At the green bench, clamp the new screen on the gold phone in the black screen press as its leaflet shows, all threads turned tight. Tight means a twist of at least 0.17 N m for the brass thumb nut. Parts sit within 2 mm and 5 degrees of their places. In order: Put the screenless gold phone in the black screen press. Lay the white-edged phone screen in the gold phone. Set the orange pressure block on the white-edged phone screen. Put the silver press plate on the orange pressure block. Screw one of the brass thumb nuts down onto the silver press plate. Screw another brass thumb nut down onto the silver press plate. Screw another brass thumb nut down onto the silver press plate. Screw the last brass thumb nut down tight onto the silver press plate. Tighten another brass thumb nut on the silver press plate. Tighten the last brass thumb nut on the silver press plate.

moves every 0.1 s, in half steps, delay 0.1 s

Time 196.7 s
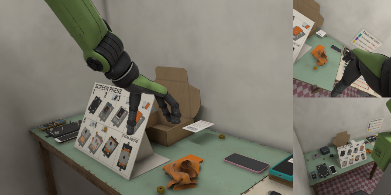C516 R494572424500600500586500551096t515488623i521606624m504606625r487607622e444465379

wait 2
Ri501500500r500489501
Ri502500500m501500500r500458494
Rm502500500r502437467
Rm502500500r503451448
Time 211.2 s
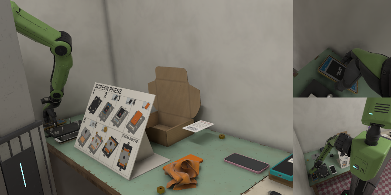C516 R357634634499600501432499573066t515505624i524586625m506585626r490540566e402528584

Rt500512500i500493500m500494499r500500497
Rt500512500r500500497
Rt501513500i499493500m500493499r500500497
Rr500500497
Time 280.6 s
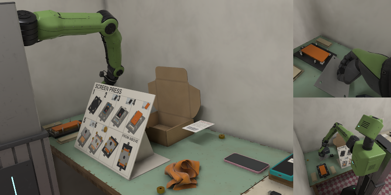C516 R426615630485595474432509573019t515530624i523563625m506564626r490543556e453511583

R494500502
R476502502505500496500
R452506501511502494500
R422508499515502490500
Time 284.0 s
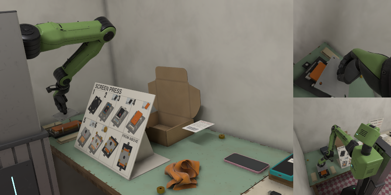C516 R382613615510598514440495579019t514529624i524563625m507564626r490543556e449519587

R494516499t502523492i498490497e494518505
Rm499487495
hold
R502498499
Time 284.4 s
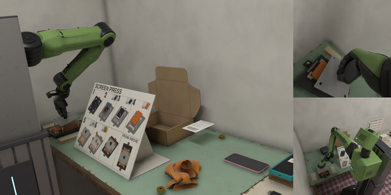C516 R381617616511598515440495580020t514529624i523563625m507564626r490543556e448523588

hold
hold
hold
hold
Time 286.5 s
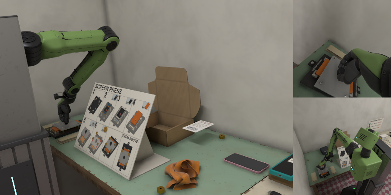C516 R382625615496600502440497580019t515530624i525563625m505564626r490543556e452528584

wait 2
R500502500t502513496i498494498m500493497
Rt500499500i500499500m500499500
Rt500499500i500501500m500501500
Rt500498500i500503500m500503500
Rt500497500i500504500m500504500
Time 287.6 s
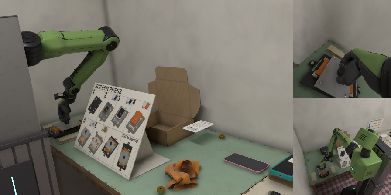C516 R382625615496600501440497580034t514523624i524571625m505572626r490542560e452528583

Rr500499505
R497496500500500497500
R496490498502500493500
R493482498508500488500
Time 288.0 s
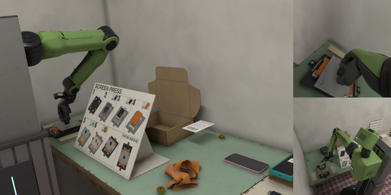C516 R382625615497600502440497580034t514522624i524571625m506571625r490540565e452527584

R492472494513502484500
R492466494516502485500
R494466492516500487500
R496476495511500491500
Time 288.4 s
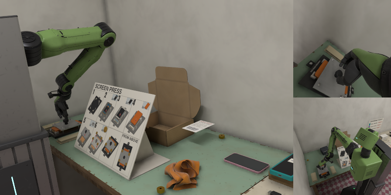C516 R381619615507599510441496580034t514522624i524571625m506571625r490540566e449523588

hold
R500498500502500499500
hold
hold
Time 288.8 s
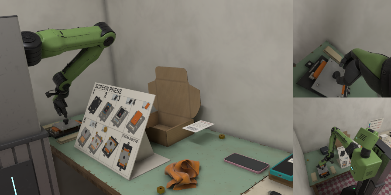C516 R381617614510598514440495580034t514522624i524571625m506571625r490540566e448523588

hold
hold
R500496500
R500482500e498482501
R500466500e498466501
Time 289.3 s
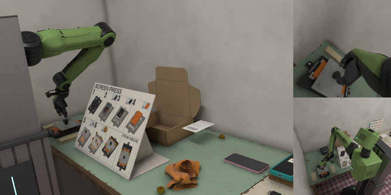C516 R381617614510598514440495580034t514522624i524571625m506571625r490540566e449523588

R500458500e498458501
R502462499e502462499
R502476499e502478499
hold
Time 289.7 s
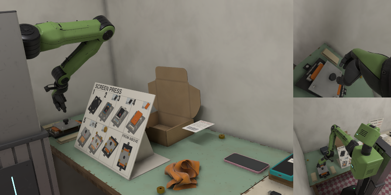C516 R381609614510598514440495580034t514522624i524571625m506571625r490540566e448515588

hold
hold
hold
R501502502500502500500
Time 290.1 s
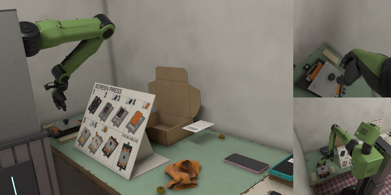C516 R381608614510598514441495580034t514522624i524571625m506571625r490540566e449514588

R517510512500508497500t501503500i500499500m500499500
R536520522502518496500t501507499i500497499m500497499r500500498
R559532534503528495500t501501500i500499500m500499500r500500501
R578538542505534493500t500498501i500501501m500501501r500500501
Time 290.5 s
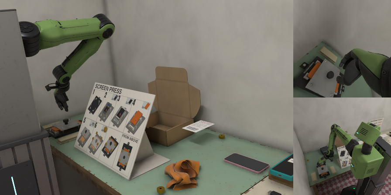C516 R385610617512598514445495583030t515525624i524570625m506570625r490540565e449515588

R589538543505536493500i500502501
R593536538505536493500
R595534534505536491500
R596532530505536491500
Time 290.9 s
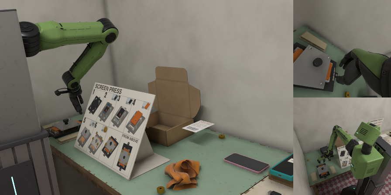C516 R402618625520597513467494594033t515523625i524571626m506571626r490540566e453520583

R597528524508534491500
R598524519506532492500
R578516511505526493500e502502499
R552508507503516495500e495494507
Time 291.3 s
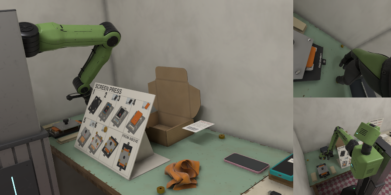C516 R423624630528595511491491599033t515523625i524571626m506571626r490540566e455523580

R527504504502510496500e498500504
hold
R504500499
hold
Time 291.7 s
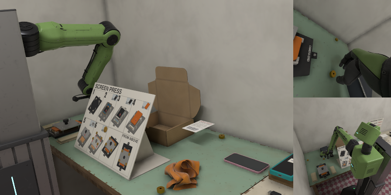C516 R430625631531594510499490599033t515523625i524571626m506571626r490540566e454522580

hold
hold
hold
hold
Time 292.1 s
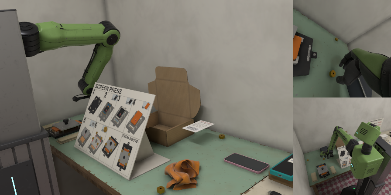C516 R430625631532594510499490599033t515523625i524571626m506571626r490540566e454522581

R500498500502500499500
hold
hold
R497500500500500500500
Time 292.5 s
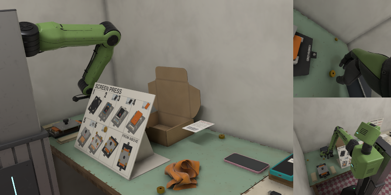C516 R431625631532594510499489599033t515523625i524571626m506571626r490540566e455523580

hold
hold
R500500500
hold
hold
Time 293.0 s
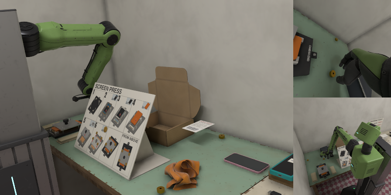C516 R430625631532594510499490599033t515523625i524571626m506571626r490540566e454522580

hold
R502520506496500514500
R508538509489500527500
R509542508485500533500
R507532505485498533500
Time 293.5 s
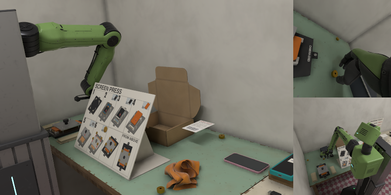C516 R431629632523597507500493600033t515523625i524571626m506571626r490540566e455524579

R504524502490498529500
R503518500496498524500
R502514499501500514500
R499510498504500507500
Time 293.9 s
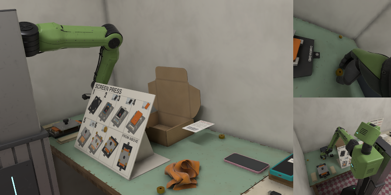C516 R431635632503600500499500600033t515523625i524571626m506571626r490540566e458526575

hold
hold
hold
Rt502506500i500494500m500495500
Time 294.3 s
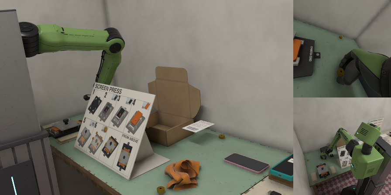C516 R431636632500600501499499600034t514523625i524571626m506571626r490540566e459530572

Rt501509500i500491500m500491500
Rt502508499i500496499m500497499r500500499
R501502502t503518496i499493498m500494497r500500497
Rt503524493i499490497m500491496
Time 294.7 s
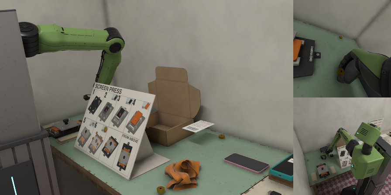C516 R431636632500600501499499600022t514528625i524564625m506565625r490540566e459530572

Rt502521493i499489497m500490497r500500497
Rm500492497r500500497
Ri498489496r500500497
Rr500500497
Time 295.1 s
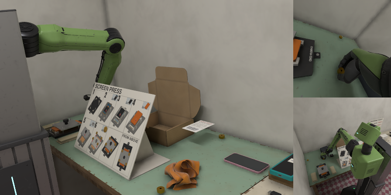C516 R431636632500600501499499600017t515532624i524563625m506563624r490540561e459530572

Rr500501497
hold
hold
R502496499497500497500r500501498
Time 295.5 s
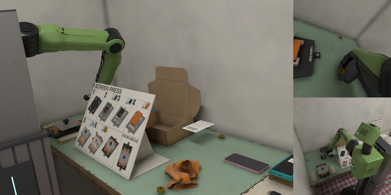C516 R431636632500600501499499600017t515532624i524563625m506562624r490541558e459530571

R502492499496500493500
R497486500500500484500
R494480499505502478500
R493474498509500472500
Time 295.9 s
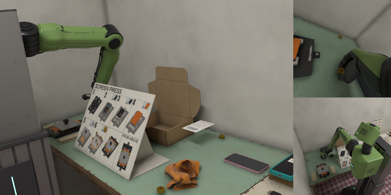C516 R431634632509600501500499600016t514532624i524563625m506563624r490542556e456525577

R494470499513500471500
R494464499513500471500
R496464495511502473500
R499476496508500481500e494494508
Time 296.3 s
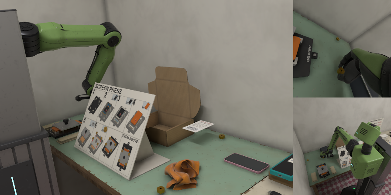C516 R431627632527596509499491600016t514532624i524563625m506563624r490542556e455524579

R499490498
hold
hold
hold
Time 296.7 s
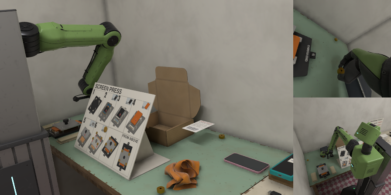C516 R431625632532594511499489599016t514532624i524563625m506563624r490542556e455523580

hold
hold
hold
R500490500e498488504
R500476500e498472504
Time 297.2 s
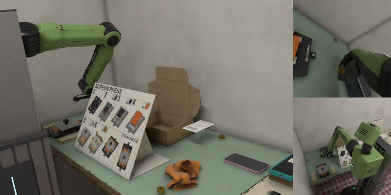C516 R431625632532594511499489599016t514532624i524563625m506563624r490542556e455523580

R499458498e498460504
R500446497t504519494m500492497r500501499e498454501
R502440499e500452500
R500442500e500454500
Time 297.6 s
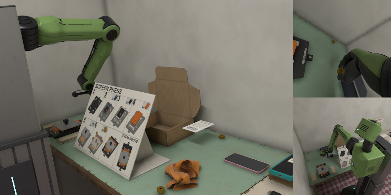C516 R431618632533594511499489599017t514532624i524563625m506563624r490542556e455516580

R500446500e500454500
R502448499e500454500
R503450497e500454500
R503458497e500454500
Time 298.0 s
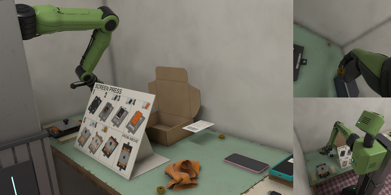C516 R431608632533594511499488599017t515531624i524563625m507562624r490543555e455506580

R502474499e500468500
hold
hold
hold
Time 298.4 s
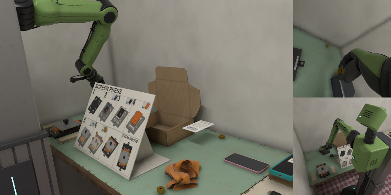C516 R431602632532594511499489599017t516531624i524563625m507562624r490543555e455499580

hold
R499498498t501519494m499492497
B498500505
B494500518
